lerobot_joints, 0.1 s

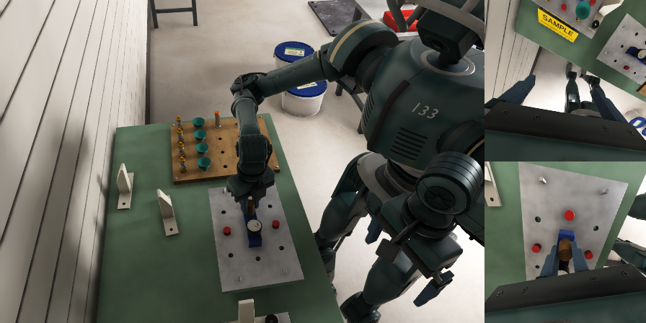R joints 57 31 -68 109 -115 103 153, 402 -102 128, 0 0 -100, -99 -13 0, 24. L joints 106 68 -77 129 -67 107 -115, 315 259 353, 0 0 -100, 0 -100 0, 110. Torso joints 487. Base. Camera 675 425 902, -30 -63 -72, -91 41 2
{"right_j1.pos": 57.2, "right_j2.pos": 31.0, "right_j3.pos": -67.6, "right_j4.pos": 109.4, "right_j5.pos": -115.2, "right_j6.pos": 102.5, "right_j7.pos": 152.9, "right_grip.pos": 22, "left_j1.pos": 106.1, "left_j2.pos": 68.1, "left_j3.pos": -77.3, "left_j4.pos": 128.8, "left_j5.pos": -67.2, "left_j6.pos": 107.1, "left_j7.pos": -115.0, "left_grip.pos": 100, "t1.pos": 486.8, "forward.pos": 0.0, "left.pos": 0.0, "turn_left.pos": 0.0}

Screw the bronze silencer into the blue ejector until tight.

{"right_j1.pos": 57.2, "right_j2.pos": 31.0, "right_j3.pos": -67.6, "right_j4.pos": 109.3, "right_j5.pos": -115.2, "right_j6.pos": 102.5, "right_j7.pos": 153.3, "right_grip.pos": 32, "left_j1.pos": 106.1, "left_j2.pos": 68.1, "left_j3.pos": -77.3, "left_j4.pos": 128.8, "left_j5.pos": -67.2, "left_j6.pos": 107.1, "left_j7.pos": -114.9, "left_grip.pos": 100, "t1.pos": 486.8, "forward.pos": 0.0, "left.pos": 0.1, "turn_left.pos": 0.0}
